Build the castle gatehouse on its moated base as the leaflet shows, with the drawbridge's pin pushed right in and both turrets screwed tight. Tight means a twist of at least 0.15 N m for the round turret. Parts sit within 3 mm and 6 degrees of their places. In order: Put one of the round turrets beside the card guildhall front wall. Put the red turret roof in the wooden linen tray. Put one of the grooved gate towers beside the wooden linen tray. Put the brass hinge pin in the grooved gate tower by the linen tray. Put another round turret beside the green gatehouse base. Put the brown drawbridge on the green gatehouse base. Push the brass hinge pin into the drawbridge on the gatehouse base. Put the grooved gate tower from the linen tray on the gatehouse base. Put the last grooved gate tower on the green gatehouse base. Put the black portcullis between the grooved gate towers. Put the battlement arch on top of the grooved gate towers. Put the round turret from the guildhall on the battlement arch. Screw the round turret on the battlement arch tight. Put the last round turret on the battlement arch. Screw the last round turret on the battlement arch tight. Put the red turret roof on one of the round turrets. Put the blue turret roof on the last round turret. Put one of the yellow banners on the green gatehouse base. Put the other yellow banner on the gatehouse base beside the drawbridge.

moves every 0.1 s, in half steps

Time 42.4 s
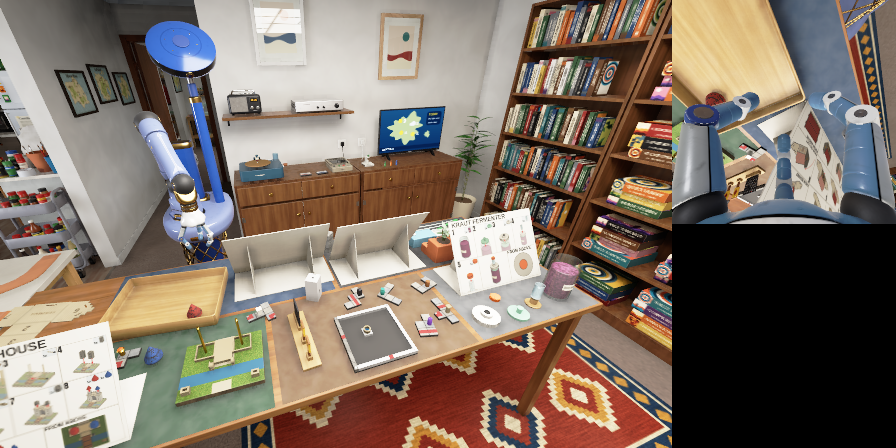C528 R360647494500600501568499573064t500460647i535520647m465520647e319539541

B493542500
B493546500
B493549500
B493551499
B492553498
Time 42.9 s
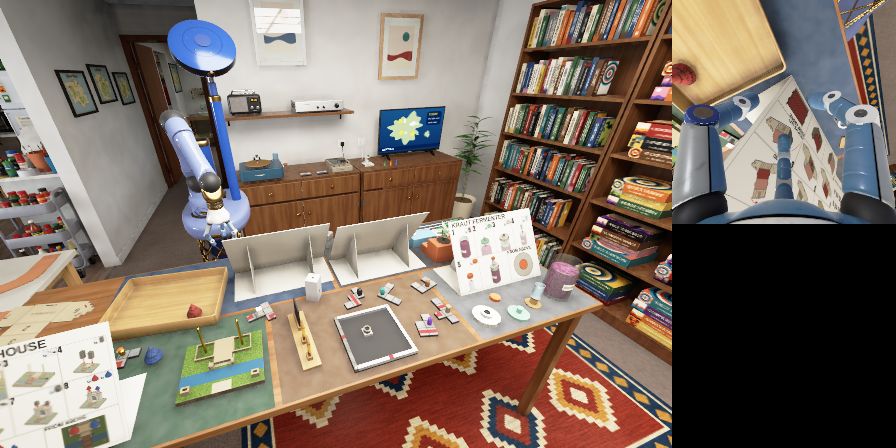C528 R383648502499600503568499573064t500460647i535520647m465520647e340538554

B491552500
R499500506500500500500 B491550500
B493548500
B493546501
B493543501
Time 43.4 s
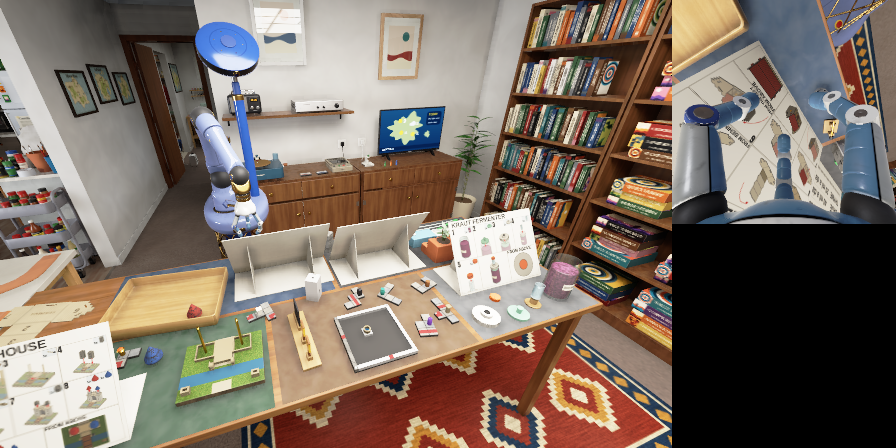C528 R405647518499600502568499573064t500460647i535520647m465520647e363537567

B493539500
R496504498 B494537501
B496532501
B497523500
B497517499
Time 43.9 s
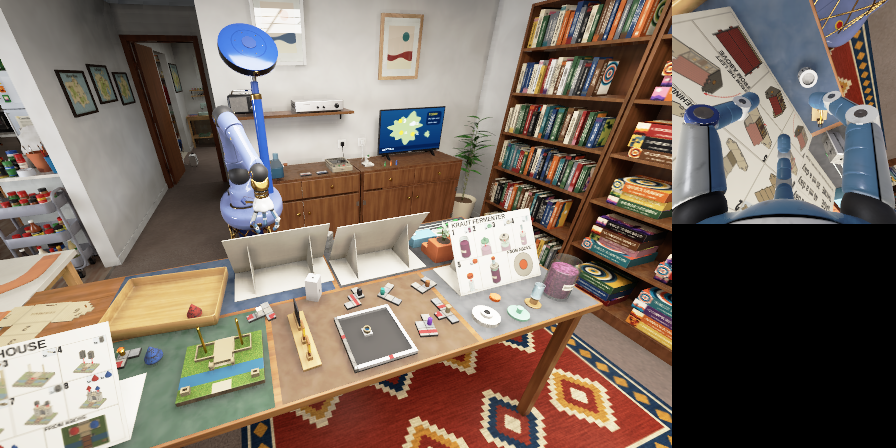C528 R421647525499600502568499573064t500460647i535520647m465520647e377538574

B498511499
hold
hold
hold
hold
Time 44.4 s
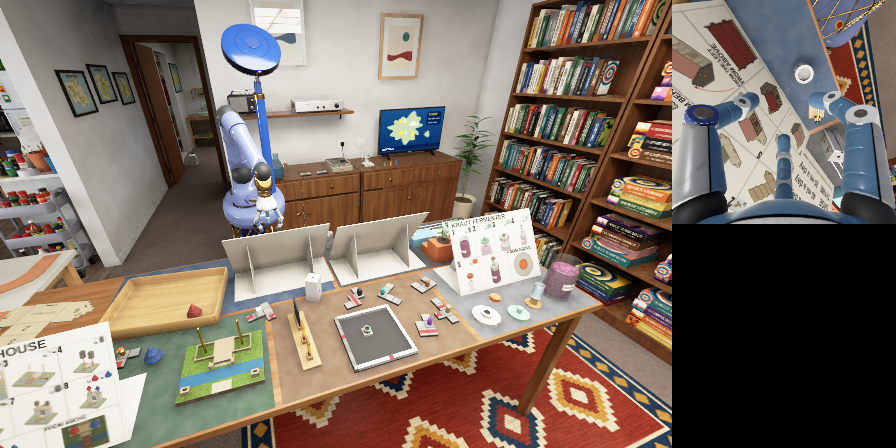C528 R423647527499600502568499573064t500460647i535520647m465520647e380538575

hold
hold
hold
hold
R517508512498512497500t500495500i504503500m495503500
